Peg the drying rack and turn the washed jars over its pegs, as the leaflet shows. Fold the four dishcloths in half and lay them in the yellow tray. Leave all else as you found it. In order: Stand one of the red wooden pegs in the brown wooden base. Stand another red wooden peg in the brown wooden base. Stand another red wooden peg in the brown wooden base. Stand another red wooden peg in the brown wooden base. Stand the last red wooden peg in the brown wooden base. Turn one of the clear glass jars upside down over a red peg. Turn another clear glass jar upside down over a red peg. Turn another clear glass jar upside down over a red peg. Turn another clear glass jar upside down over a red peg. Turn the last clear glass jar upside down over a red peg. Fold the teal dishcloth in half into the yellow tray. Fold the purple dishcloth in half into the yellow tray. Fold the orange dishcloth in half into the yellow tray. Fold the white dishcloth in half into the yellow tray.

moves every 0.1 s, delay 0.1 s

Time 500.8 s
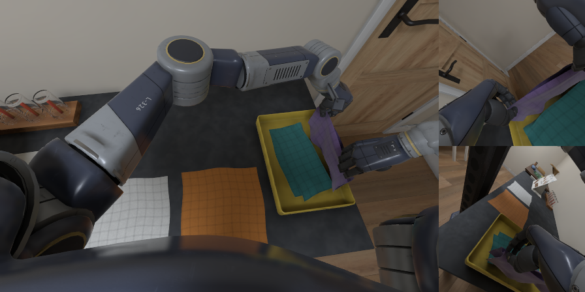C564 R588630292500600500401500487000t516543622i521557625m504556624r487554621l472555609e622574224 L582630341499600500401499486001t516457622i521442625m504440625r487445622l472443610e483565317 E506564

hold
hold
R498502499500500499500 L498501499500501499500
R497504499500500498500 L497504499500501498500
R495507499500500497500 L495507498500500497500
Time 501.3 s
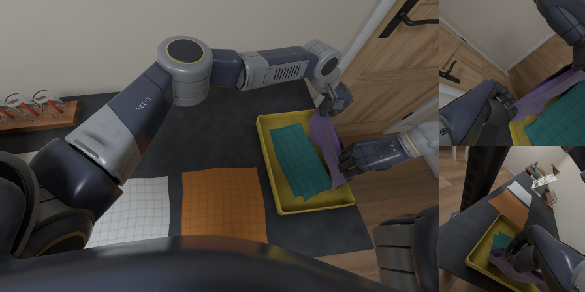C564 R588631292500600500401500487000t516543622i521557625m504556624r487554621l472555609e622574224 L582630341500600500401500487001t516457622i521442625m504440625r487445622l472443610e482565317 E506564

R494509498501500497500 L493509498501499497500e491504504
R493510498501500496500 L492511498501500496500e488505504
R491511498501500495500 L491511498500500495500e487507505
R489510498501500495500 L489510498500500495500e484509505
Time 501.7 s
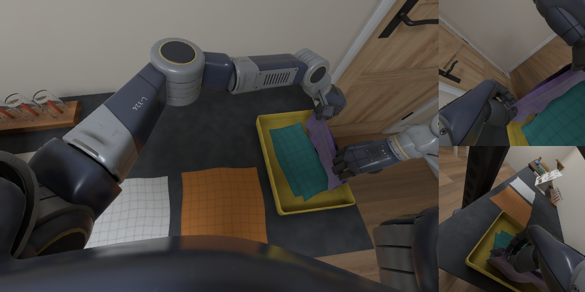C564 R586635292505600501401505487000t516543622i521557625m504556624r487554621l472555609e622575224 L580635341505600501401505487001t516457622i521442625m504440625r487445622l472443610e478567319 E506564

R488509498501500495500 L488509498501500495500
R488509498501500496500 L487508497501500495500
R487508497500500496500 L486509497500500496500
R487508497500500496500 L487509497500500496500
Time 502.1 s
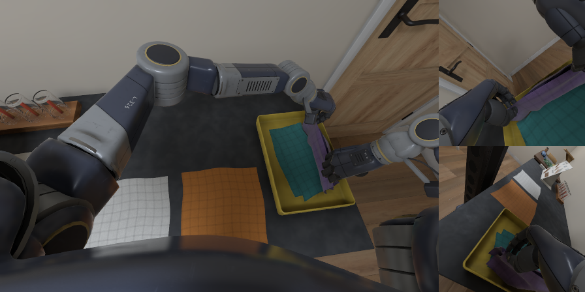C564 R582640291513599502402513487000t516543622i521557625m504556624r487554621l472555609e622576225 L575639340513599501402513487001t516457622i521442625m504440625r487445622l472443610e470571321 E506564

R487508498501500496500 L488508497501500496500
R487508498501500496500 L487508497501500496500
R487508497501500496500 L487508498500500496500
R487508498501500496500e501501508 L487508498500500496500
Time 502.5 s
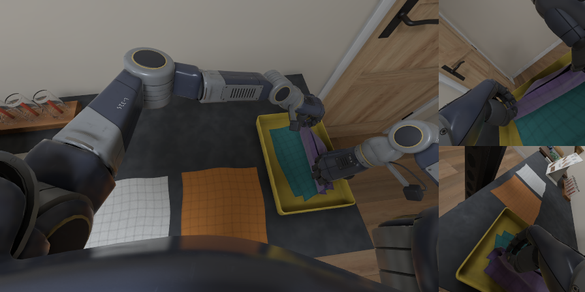C564 R577643291519598503403519487000t516543622i521557625m504556624r487554621l472555609e622578227 L570643339519598502403519487001t516457622i521442625m504440625r487445622l472443610e462575322 E506564

R488508498500500496500e502501509 L487508498501500496500
R488509498501500496500e501503509 L487509497501500496500
R487509497501500497500 L488509497500500496500m501505499
R487508497500500497500 L488508497500500497500
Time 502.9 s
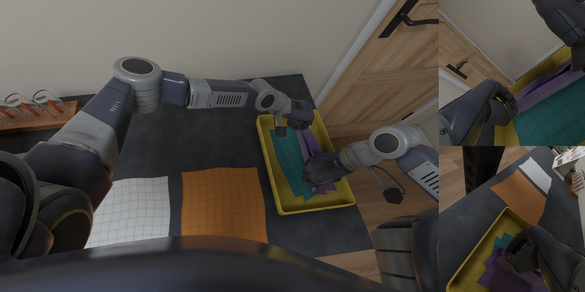C564 R572647290525597504404525487000t516543622i521557625m504556624r487554621l472555609e622578231 L565647339525597503404525487001t516457622i521442625m504440625r487445622l472443610e455579322 E506564

R487508498501500497500 L488508498500500497500r500501500l500501500
R487509498501500497500 L487509498500500497500t501487495m500506498
R488508498500500497500 L487508497501500497500i500510497e486512494
R489507497500500497500 L488507498501500497500e488511494
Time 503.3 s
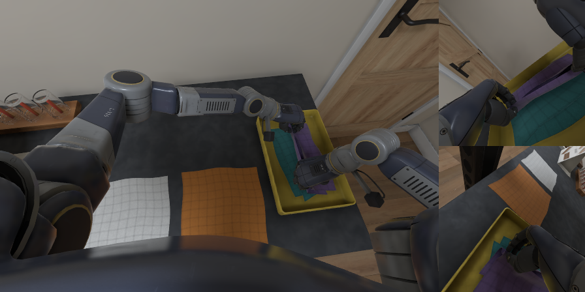C564 R567651290530595504405530488000t516543622i521557625m504556624r487554621l472555609e622581234 L560651338529596503405529487001t516457622i521442625m504440625r487446622l472444610e448586320 E506564

R490507498501500497500 L490507498500500498500r500501499
R491505498 L492505497500500498500t501486494m500506497l500501500
R494503498 L494503498i499510496
R497502499500499499500
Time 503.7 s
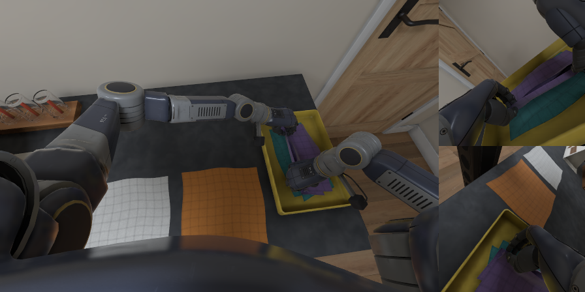C564 R563655289533594505407533488000t516543622i521557625m504556624r487554621l472555609e621584238 L556655338533594504406533487001t516457623i522442625m504441625r487447621l472444610e443591317 E506564

hold
R499499499500500500500
hold
hold
